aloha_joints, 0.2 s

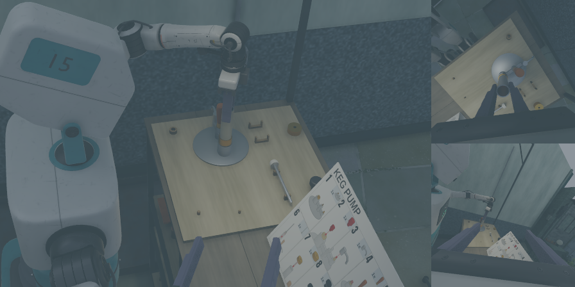R joints 14 65 54 109 -44 89 -35, 318 -333 1323, 48 86 -13, 85 -43 31, 128. L joints 93 52 -75 88 -89 107 -171, 500 320 1027, 0 0 -100, 45 89 0, 33. Torso joints 359. Base. Camera 72 -948 2212, 21 68 -70, 97 -25 6
[1.615, 0.904, -1.313, 1.529, -1.557, 1.865, -2.977, 0.26, 0.251, 1.142, 0.945, 1.904, -0.771, 1.552, -0.618, 1.00, 0.359, 0.000, 0.000, 0.000]

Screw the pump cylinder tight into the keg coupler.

[1.612, 0.905, -1.312, 1.530, -1.558, 1.863, -2.994, 0.38, 0.251, 1.142, 0.944, 1.904, -0.771, 1.551, -0.618, 1.00, 0.359, 0.000, 0.000, 0.000]
